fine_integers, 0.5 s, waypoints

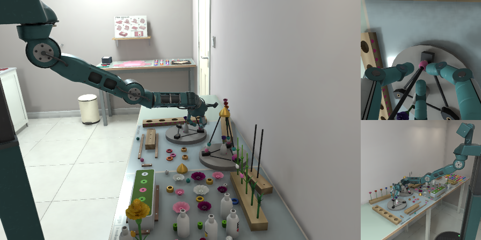R 745 -8 73, 32 29 -90, -83 -38 -41, 25, tips 0 -22 152, 16 9 152, -19 11 153. Base. Camera -76 -1069 620, 52 78 -36, 83 -56 -3
74463,-844,7300,-23020,14236,-1629,2468,0,-2159,15234,1624,938,15203,-1868,1079,15263,0,0,0

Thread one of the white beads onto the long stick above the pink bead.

74065,-1783,8300,-23070,14265,-1567,2474,0,-2105,15195,1765,1015,15212,-1803,1083,15187,18,0,-1
